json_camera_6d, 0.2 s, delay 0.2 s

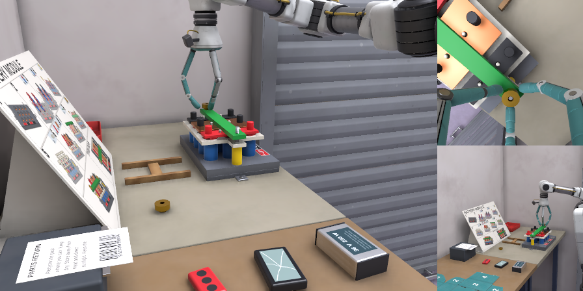R -32 -110 998, 1 95 32, -50 -27 82, 31, tips 0 -20 198, 20 11 199, -19 12 199. Base. Camera 320, -1 -95 -31
{"arm": {"position": [-0.032, -0.110, 0.998], "rotation": [-0.863, 0.165, -0.477, -0.504, -0.273, 0.819], "gripper": 0.031, "thumb": [0.000, -0.020, 0.198], "index": [0.020, 0.011, 0.199], "middle": [-0.019, 0.012, 0.199]}, "base": [0.000, 0.000, 0.000]}

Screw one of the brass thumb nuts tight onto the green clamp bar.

{"arm": {"position": [-0.031, -0.110, 0.999], "rotation": [0.009, 0.313, -0.950, -1.000, 0.013, -0.005], "gripper": 0.035, "thumb": [0.000, -0.023, 0.199], "index": [0.021, 0.012, 0.199], "middle": [-0.020, 0.012, 0.199]}, "base": [0.000, 0.000, 0.000]}
